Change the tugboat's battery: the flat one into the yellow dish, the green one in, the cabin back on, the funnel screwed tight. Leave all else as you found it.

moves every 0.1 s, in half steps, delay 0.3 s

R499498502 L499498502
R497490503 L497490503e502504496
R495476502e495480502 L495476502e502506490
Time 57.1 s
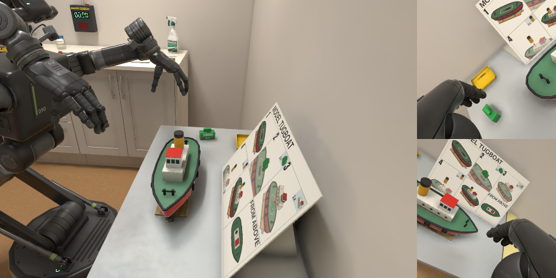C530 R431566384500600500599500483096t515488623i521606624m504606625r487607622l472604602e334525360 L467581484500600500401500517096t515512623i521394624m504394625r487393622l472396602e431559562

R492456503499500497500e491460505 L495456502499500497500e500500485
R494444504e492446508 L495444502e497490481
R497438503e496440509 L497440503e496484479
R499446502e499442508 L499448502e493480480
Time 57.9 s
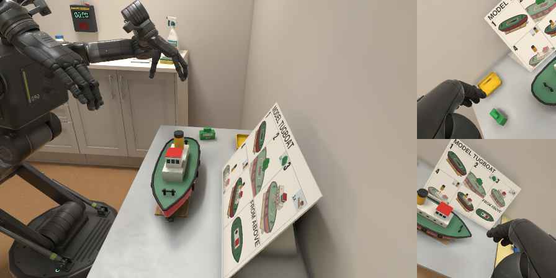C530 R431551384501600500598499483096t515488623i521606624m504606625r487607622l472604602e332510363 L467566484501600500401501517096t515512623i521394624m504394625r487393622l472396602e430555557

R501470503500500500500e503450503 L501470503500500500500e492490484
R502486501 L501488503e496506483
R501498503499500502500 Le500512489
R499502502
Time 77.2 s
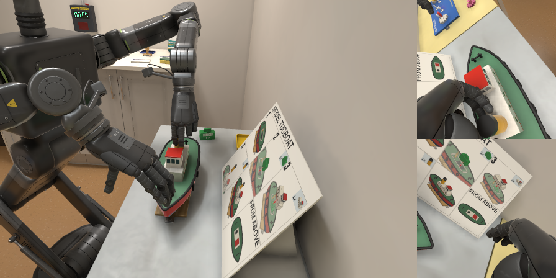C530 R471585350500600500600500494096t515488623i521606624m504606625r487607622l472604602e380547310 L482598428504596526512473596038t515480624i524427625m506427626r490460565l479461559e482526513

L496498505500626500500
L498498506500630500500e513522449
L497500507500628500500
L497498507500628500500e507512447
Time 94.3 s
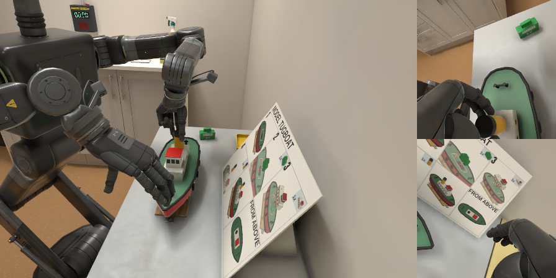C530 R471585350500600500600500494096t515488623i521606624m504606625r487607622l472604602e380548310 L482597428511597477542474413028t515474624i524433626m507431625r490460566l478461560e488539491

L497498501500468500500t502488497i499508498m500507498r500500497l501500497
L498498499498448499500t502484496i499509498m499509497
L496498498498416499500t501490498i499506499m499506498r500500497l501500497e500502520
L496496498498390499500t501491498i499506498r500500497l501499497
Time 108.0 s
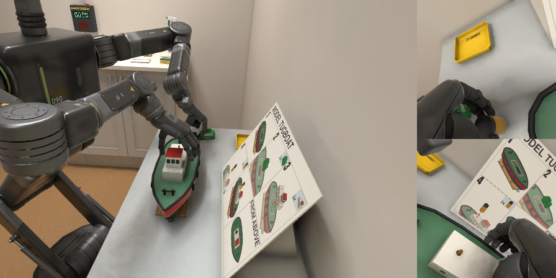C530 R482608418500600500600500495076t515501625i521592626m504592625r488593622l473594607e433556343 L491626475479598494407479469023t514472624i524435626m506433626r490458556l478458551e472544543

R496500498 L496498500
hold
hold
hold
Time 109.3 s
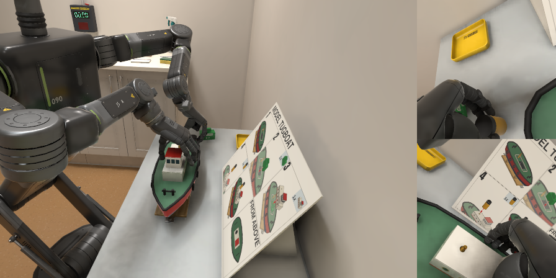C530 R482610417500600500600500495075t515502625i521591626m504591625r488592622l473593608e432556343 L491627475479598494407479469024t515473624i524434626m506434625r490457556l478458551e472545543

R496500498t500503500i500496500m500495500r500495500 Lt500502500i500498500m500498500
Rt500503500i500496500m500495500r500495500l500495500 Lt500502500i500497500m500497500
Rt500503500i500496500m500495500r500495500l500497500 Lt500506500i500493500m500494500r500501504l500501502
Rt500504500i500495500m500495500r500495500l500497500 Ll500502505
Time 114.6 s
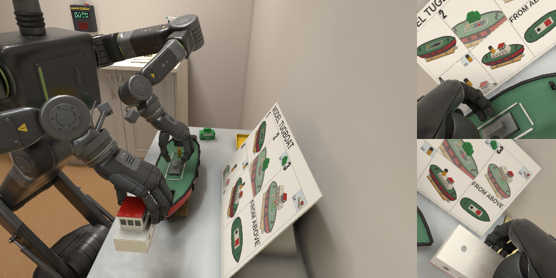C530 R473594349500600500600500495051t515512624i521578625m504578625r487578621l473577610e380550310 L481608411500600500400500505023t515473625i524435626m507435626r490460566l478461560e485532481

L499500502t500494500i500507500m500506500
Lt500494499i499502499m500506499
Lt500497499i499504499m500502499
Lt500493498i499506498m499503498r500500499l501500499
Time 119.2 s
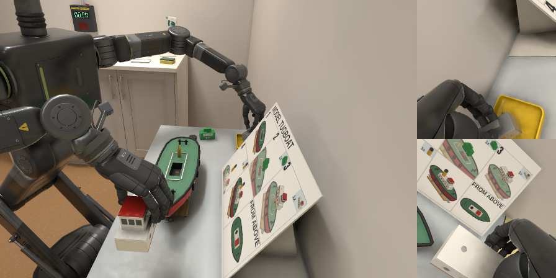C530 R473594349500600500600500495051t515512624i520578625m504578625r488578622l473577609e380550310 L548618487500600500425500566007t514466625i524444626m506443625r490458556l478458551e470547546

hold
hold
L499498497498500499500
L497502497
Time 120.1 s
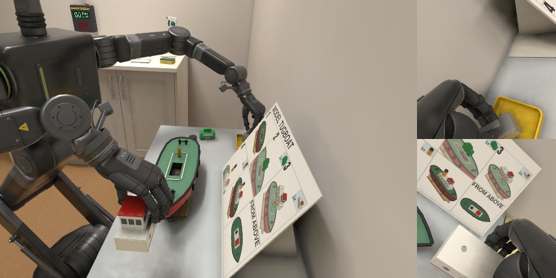C530 R473594349500600500600500495051t515512624i520578625m504578625r488578622l473577609e380550310 L548620486500600499425500566008t515466625i524444626m506443625r490458556l478458551e470548546

L497506501
L498500499
hold
hold
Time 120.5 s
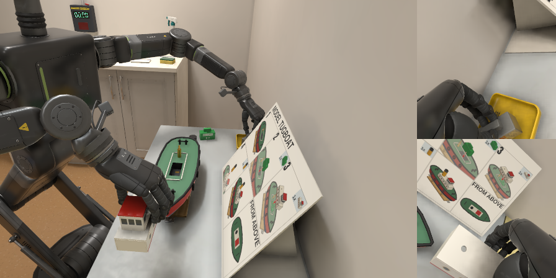C530 R473594349500600500600500495051t515512624i520578625m504578625r488578622l473577609e380550310 L548624486500600499425501566008t515466625i524444626m506443625r490458556l478458551e471549545

Lt501493498i499504498m500503499
L497496501t500499500i500500501m500501500
L497494501t500501500i500499500m500499500
L497488501t500502500i500499500m500498500
L498470499t500502499i500498499m500497499
L491452501500504500500t500502500i500497500m500497500
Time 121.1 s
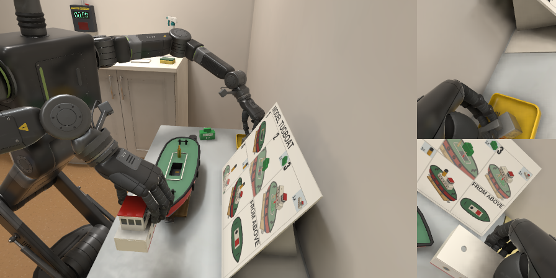C530 R473594349500600500600500495051t515512624i520578625m504578625r488578622l473577610e380550310 L548624486500600499425501566010t515467625i524443627m506442626r490458556l478458551e471549545

L459446511500516500500t500507500i500490500m500492500r500500503l501502502e471484533
L422450522500532500500t500512500i499486499m500488500r500501504l501502503e449490555
L387464531500544500500i499488499m500489500r501503504l500502505e430502569
L371478533500550500500t500506500r500501505l500501504e419512570
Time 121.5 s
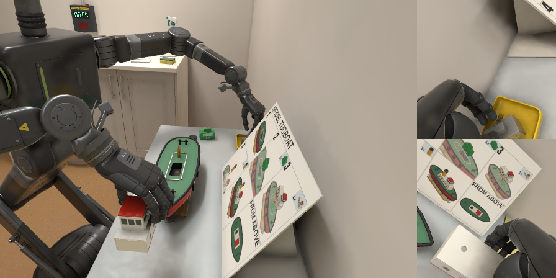C530 R473594349500600500600500495051t515512624i520578625m504578625r488578622l473577610e380550310 L545617486500600499428501569017t514470625i524439626m506438626r490458557l478459552e468547548

L366490535500554500500r500501505
L369496534501554503500r500500504l501500502
L386512530501548503500l501500502
L411528522501536503500r500500502
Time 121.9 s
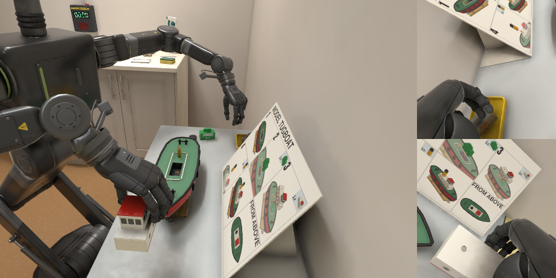C530 R473594349500600500600500495051t515512624i520578625m504578625r488578622l473577609e380550310 L522612493501600499453501588038t514480625i523427625m506427626r490460563l478461557e453549562

Rt502520497r500497499 L450540512499520502500r500500501l500500502
L479542504499508502500
L497528501
L500512500
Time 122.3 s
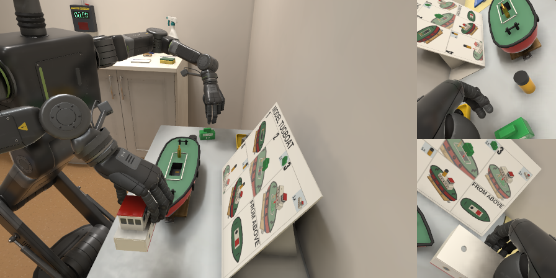C530 R473594349500600500600500495051t515512624i520578625m505578625r488578622l473577609e380550310 L504616498500600500477500597039t514480625i523427625m506427626r490460566l479461559e442551568

hold
Rt499520497i500489499
hold
L499502497t501494500i500505500m500506500
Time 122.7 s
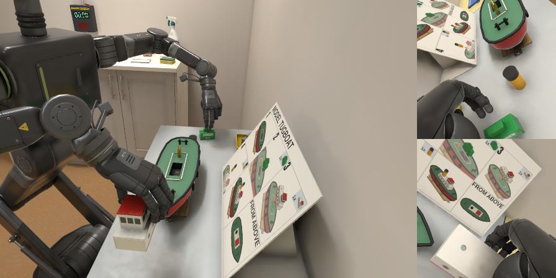C530 R473594349500600500600500495051t517512625i520578625m504578625r488578621l473577609e380550310 L504620498500600500478500598039t514480625i523427625m506427626r490460566l479461560e443552568

L501508498501502498500
L503516499t500494500i500505500m500506500
L503518499t500495500i500505500m500506500
L501518498t500495500i500505500m500506500
L500512500t500495500i500505500m500506500
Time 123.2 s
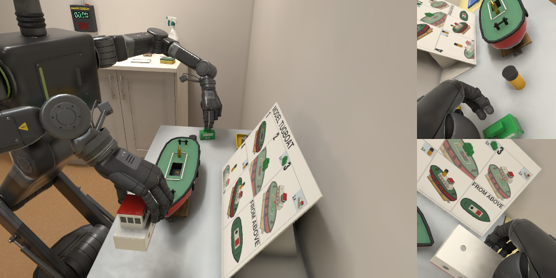C530 R473594349500600500600500495051t516512624i521578626m505578625r488578621l473577610e380550310 L504621498500600500479500598029t515475625i523431625m506432626r490460566l479461560e444552568

L500506500t500495500i500505500m500506500
L498502499t500495500i500505500m500506500
L498500499t500494500i500505500m500506500
Rt498520497m500493499 Lt500494500i500506500m500506500
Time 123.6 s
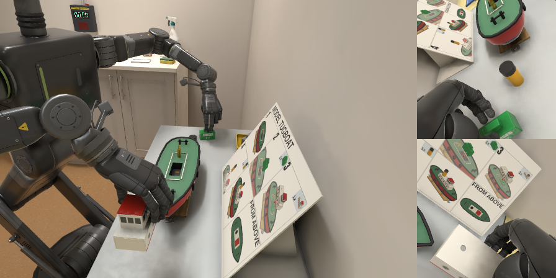C530 R473594349500600500600500495051t516512624i521578626m505578625r488578621l473577609e380550310 L504625498500600500479500598017t515470625i523437625m506439626r490460566l479461560e445552567

Lt500499499i500506500m500501499
L498498499502500501500t500496498i500501499m500503498
Lt501490497i500502498m500505497r500500499l500500499
Lt501485496i499503498m500507497r500500497l501500497
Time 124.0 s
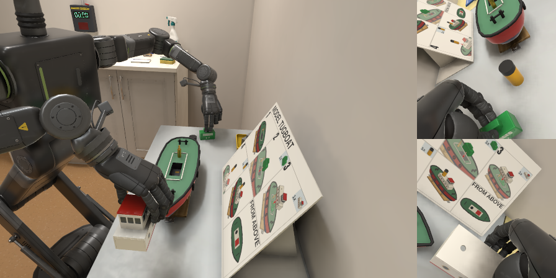C530 R473594349500600500600500495051t516512624i521578626m504578625r488578621l473577609e380550310 L504625497501600500479500598009t515466626i524442626m506443627r490460566l479461560e445552567

Lt501484495i499506498m499508497
L500496500r500500497l501499497
L500484500r500500497l501500497
L500464500l500500498
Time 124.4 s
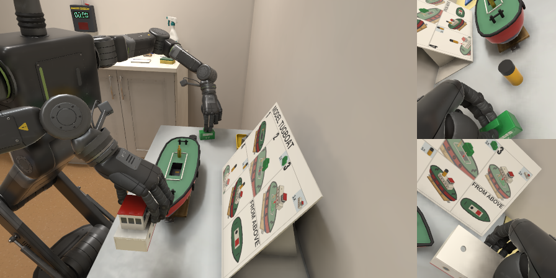C530 R473594349500600500600500495051t515512624i521578626m504578625r488578621l473577609e380550310 L504625498500600501479499598008t515465625i524442625m507443626r490460564l479461558e445552567

L498440495500498500500t501486496r500500497l500500498
L495416487500496500500
L487410464500486500500r500499497l500499498
L481418431500470500500
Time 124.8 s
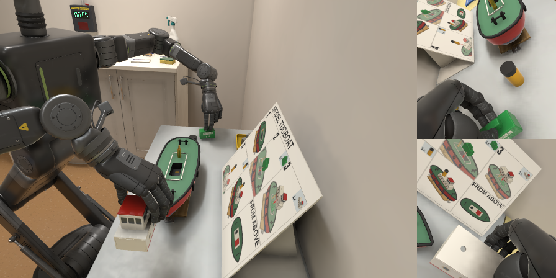C530 R473594349500600500600500495051t515512624i521578626m504578625r488578621l473577609e380550310 L504621498500600501479500598007t515465625i524442625m506443626r490460561l479461555e443552568

L473432402500458500500
L471438388500452500500r500499498l500499498
Re502500501 L468442383500450500500e563468463
L468444383497450501500e577456445
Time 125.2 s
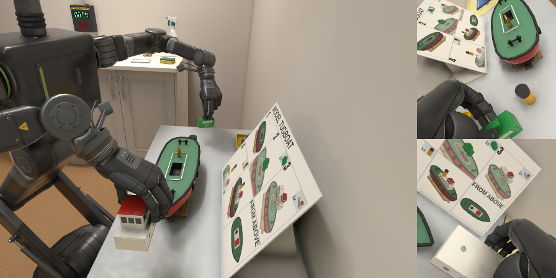C530 R473594349500600500600500495051t515512624i521578626m504578625r488578621l473577609e380550310 L502605489500600501465499594007t515465625i524442625m506443626r490459558l479460553e444550567

L468448383498448499500r499499499l500499500
L467456382499448502500
L466460378500446500500
L467468376498446499500e599430344
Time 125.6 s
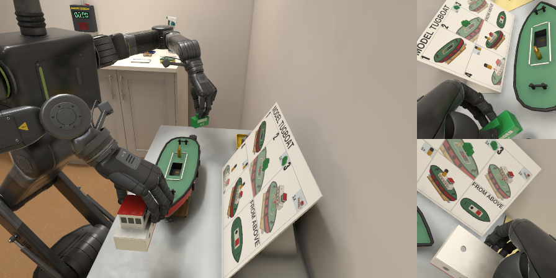C530 R473594349500600500600500495051t515512624i521578626m504578625r488578621l473577609e381551310 L496594466500600501437500577007t515465625i524442625m506443626r490459556l478459551e459543557

L466474373498444499500e586434319
L465480375500444500500e564440308
L463486374500444500500e543454301
L466490380498446499500e517466308
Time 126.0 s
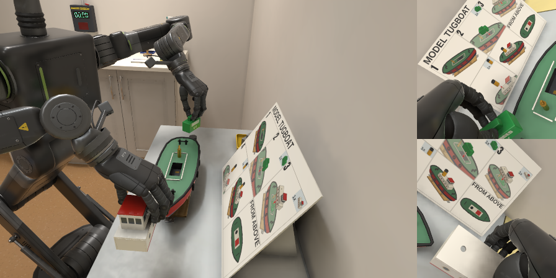C530 R473594349500600500600500495051t515512624i521578626m504578625r488578621l473577609e381550310 L489587441500600501413500550007t515465625i524442625m506443626r490458556l478458551e478530528

L469512403498456499500e504490344
L479542441500474500500e502514397
L490562476500488500500
R500496506500498500500 L499564497
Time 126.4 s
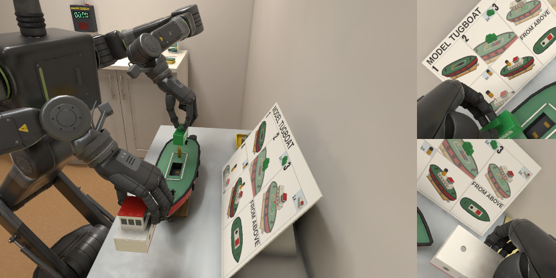C530 R473595348500600500600500495051t515512624i521578626m504578625r488578621l473577609e380551310 L483585416500600500401500513007t515465625i524442625m506443626r490458556l478458551e484523491

L498554504
L498542504
L497528501
hold
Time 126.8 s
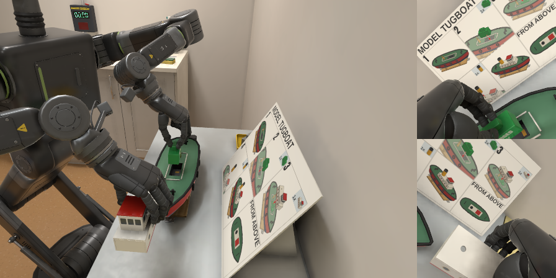C530 R473594349500600500600500495051t515512624i521578626m504578625r488578621l473577609e380550310 L481597411500600501400500505007t515465625i524442625m506443626r490458556l478458551e485530483

hold
hold
Rt500520497i500490498m500493498r500498500
hold
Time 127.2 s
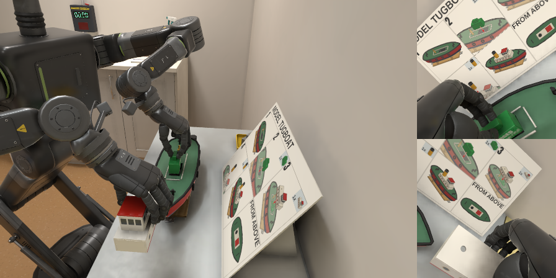C530 R473594348500600500600500496051t515512624i521578626m504578625r488578621l473577609e380550310 L481602411500600501400500505007t515465625i524442625m506443626r490458556l478458551e486532482

hold
L500498504
hold
hold
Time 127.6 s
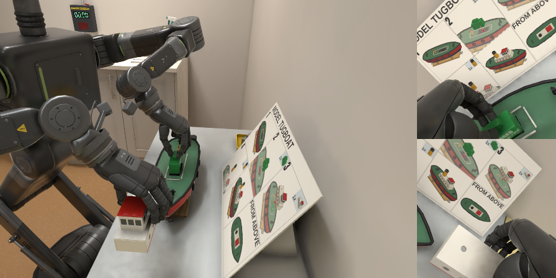C530 R473594349500600500600500496051t515512624i521578625m504578625r488578621l473577609e380550310 L481602411500600501400500505007t515465625i524442625m506443626r490458556l478458551e486532482

hold
L501500503502506501500
L501502503504510502500
L501504503
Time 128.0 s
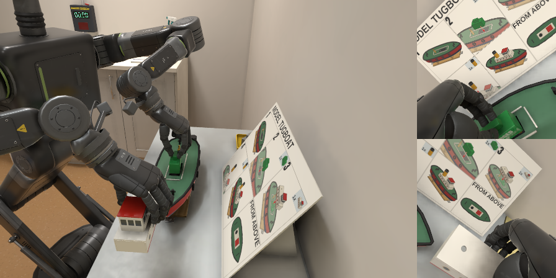C530 R473594349500600500600500496051t515512624i521578625m504578625r488578621l473577609e380550310 L481602411500600501400500505007t515465625i524442625m506443626r490458556l478458551e486532483

L498504504t500486495i498507497r500499500
L498508504
L499514502
L499520502
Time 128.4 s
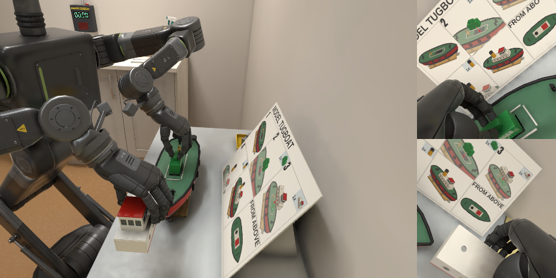C530 R473594349500600500600500496051t515512624i521578625m504578625r488578621l473577609e380550310 L482603412499600502400499510007t515465625i524442625m506443626r490458556l478458551e486532483

L499520502e500506494
L498518504
L498514504
L497512503
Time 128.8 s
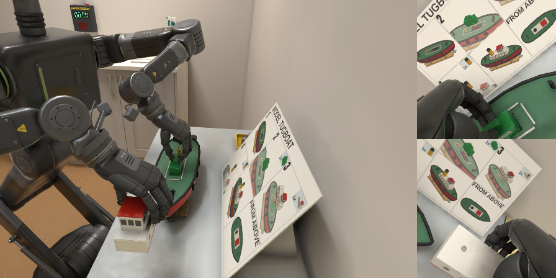C530 R473594349500600500600500496051t515512624i521578625m504578625r488578621l473577609e380550310 L482607411499600502400499510007t515465625i523442625m506443626r490457556l478458551e486535483

L499506502
L499502502
hold
hold
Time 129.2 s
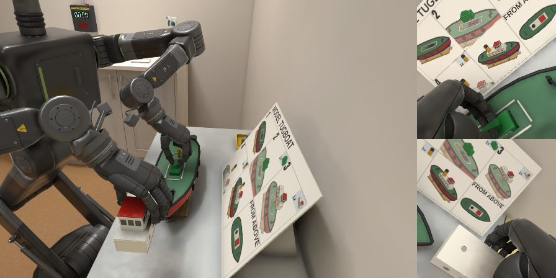C530 R473594349500600500600500496051t515512624i521578625m504578625r488578621l473577609e380550310 L482610412499600502400499510007t515465625i523443625m506443626r490457556l478458551e486536482

hold
Lt500489497i500505499m500506497
L499496502t500496499i500502500m500502499
L499494502t500501500i500499500m500499500
L499488502t500501500m500499500
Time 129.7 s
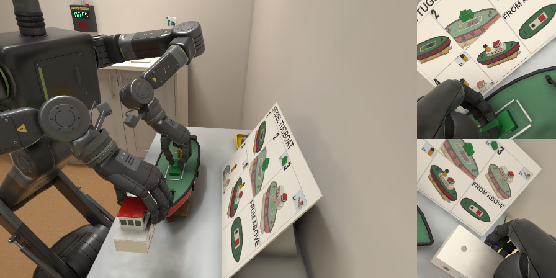C530 R473594349500600500600500496051t515512624i521578625m504578625r488578621l473577609e380550310 L482610411499600502400499510007t515465625i523443625m506443626r490457556l478458551e486536482

L498474504t500502500i500498500m500498500
R500496504 L500458511t500502500i500497500m500498500
R502496520 L504454538499494502500t500505500i500494500m500493500r500501501l500501501
R504494543 L510460569499488502500t500509499i500489500m500488499r500502504l500500503e500476567
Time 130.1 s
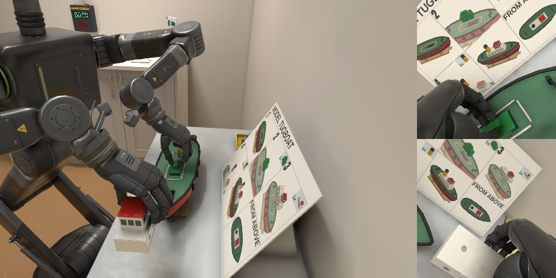C530 R473594349500600500600500496051t515512624i521578625m504578625r488578621l473577609e380550310 L482609411499600502400499510011t515467625i523441625m506442626r490457556l478458551e486535482

R508494575 L514482601497482503500t500513499i500484500m500485499l500501504e500484595
R512492600497500501500e572494519 L516502619496478505500t500516499i500482500m500483499r500501507l501502506
R514492616e588490528 L514516627498476506500t500513500m500487500
R516488624e600484541 L516516628500476506500i500494500r500500504l500500502
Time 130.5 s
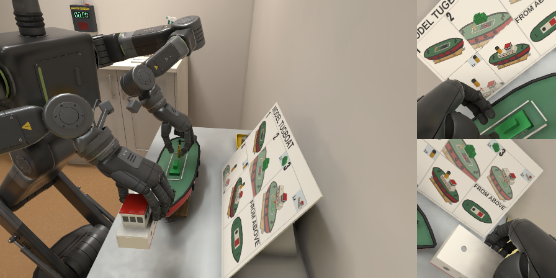C530 R474594354500600500600500495051t515512624i521578625m504578625r488578621l473577609e385550311 L483601420499600502400499504026t515474625i523433625m506433626r490459558l478458553e486530495

R513492625498500499500e601488548 L515518625500476506500r500500502l500500502
R512492626e604492558 L515516625500476506500r500500502
R512490626498500499500e603486569 L515516625500476506500l501501502
R514490627t501520497 L515518621500476506500
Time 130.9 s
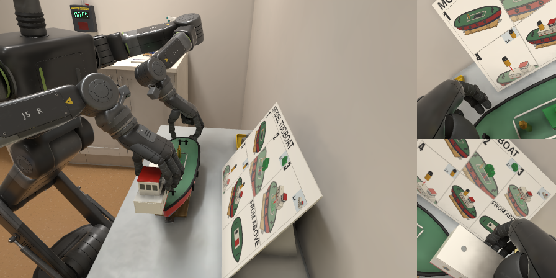C530 R477593376499600499600501495051t515512624i521578625m504578625r488578621l473577609e404548318 L486604445495600499401494488056t515488624i523418625m506418626r490459564l478460558e483533519

R513492625497500501500 L512530596500482504500
R514498618 L507544568501488503500
R509520588 L501548533502494501500
R505544550 L498540510
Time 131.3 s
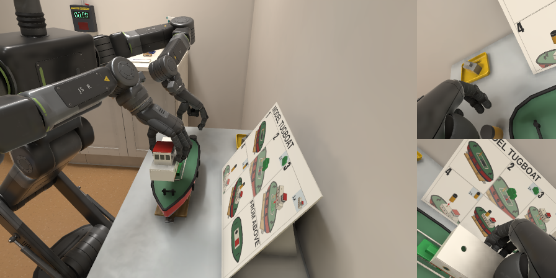C530 R480592401500600498600500495051t515512624i521578625m504578625r488578621l473577609e424546333 L490608469490599496404490472057t515489624i523418625m506417626r490459566l479461560e472539542

R499554517e514526519 L497522497
R498548504e506522507
R498536499
R496530500
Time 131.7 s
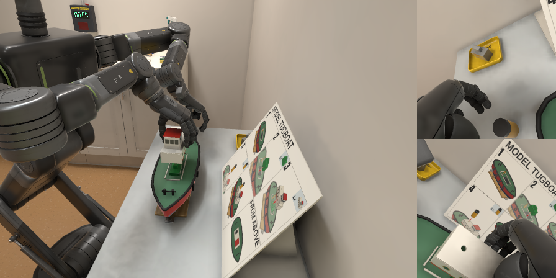C530 R482597418499600497600501495051t516512624i521578625m504578625r488578621l473577609e433549344 L490617476490599497406489469057t515489624i523418625m506417626r490459566l479461560e471543545

R497516501
hold
hold
L499498497
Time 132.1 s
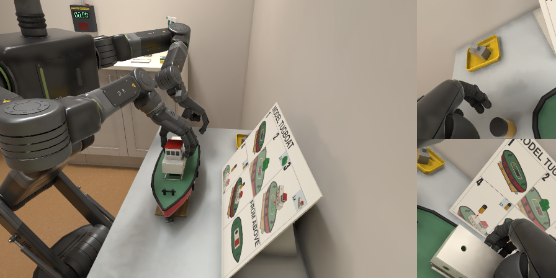C530 R482605418499600497600501495051t516512624i521578625m504578625r488578621l473577609e434553344 L490617476490599497406489469057t515489624i523418625m506417626r490459566l479461560e471544545

hold
L498498499
R497498497
R496498494 L497498497
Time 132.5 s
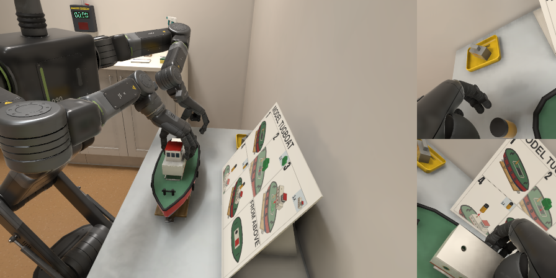C530 R482605418499600497600501495051t516512624i521578625m504578625r488578621l473577609e434553344 L491617476490599497406489469057t515489624i523418625m506417626r490459566l479461560e471544545

R496498494
hold
hold
hold
R498498499500498500500 L496508498
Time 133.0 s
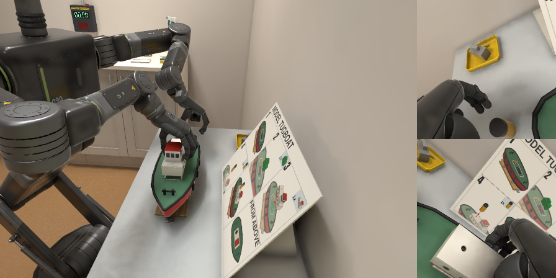C530 R482605417499600497600501495051t516512624i521578625m504578625r488578621l473577609e433553343 L490617475490599497406489469057t515489624i523418625m506417626r490459566l479461560e471544544

R497500501 L496522498
R496504498500498500500 L496532498e508508492
R496506498 L498534499
R496510498 L498528499
R498512499 L498524499
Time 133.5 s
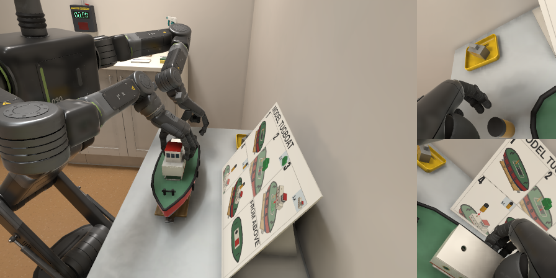C530 R482606417499600497600501496051t516512624i521578625m504578625r488578621l473577609e433553343 L490621475490599497406489468057t515489624i523418625m506417626r490459566l479461560e472545543

R498512499 L496516498
R498510499 L496512498
R496508498
R496506498 L498500499
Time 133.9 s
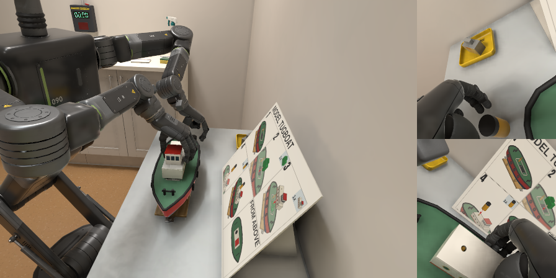C530 R482608417499600497600501497051t516512624i521578625m504578625r488578621l473577609e433555343 L490627475490599497406489469057t515489624i523418625m506417626r490459566l479461560e473547542

hold
R498500499
L498498499
hold
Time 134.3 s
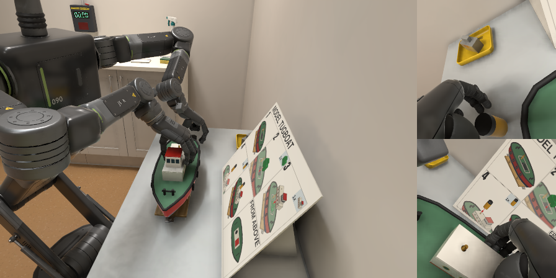C530 R482610417499600497600501497051t516512624i521578625m504578625r488578621l473577609e433556343 L490628475490599497406489469057t515489624i523418625m506417626r490459566l479461560e473548542

hold
R498498499t499510499i500495500m500496499r500499500 Lt500495500i500505500m500505500
R498496499t500501500i500500501m500499500r500500501 L499500497
R498494499t500499500i500501500m500501500r500501500l500501500 Lt500495500i500505500m500505500
R498488499t500499500i500502500m500502500r500502500l500502500 L499498497t500496500i500505500m500506500
R496472498t500498500i500502499m500502500r500503499l500503500 L498496499t500496500i500505500m500506500
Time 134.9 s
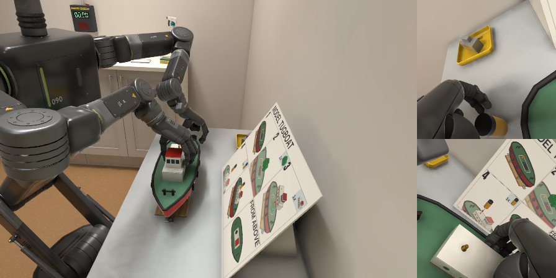C530 R482610417499600497600501497052t515511624i521579626m504578625r488579622l473577609e433556343 L490628475490599497406489469050t515486624i523421625m506421626r490459566l479461560e473548542

R496454498t500498500i500503500m500503500r500503500l500504500 Lt500496500i500505500m500506500
R496432490t500493500i500508500m500509500r500509500l500510500e496456494 Lt500496500i500505500m500506500
R494418478t500489500i500513500m500514500r500514500l500514498e486448481 Lt500496500i500505500m500506500
R488430441i500512500m500512500l500511497e461456453 Lt500496500i500505500m500506500
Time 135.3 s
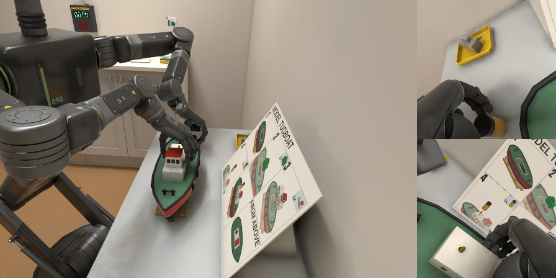C530 R482606417499600497600501497057t516509624i521581625m504581625r488581621l473581610e433554343 L491628475490599497406489469039t515481624i523427625m506428626r490459566l479461560e473548542

R482452404r500507500l500507497 Lt500496500i500505500m500506500
R477472378502502501500 Lt500495500i500505500m500506500
R475478373 Lt500495500i500505500m500506500
R476480371503502499500 Lt500501500i500505500m500500499
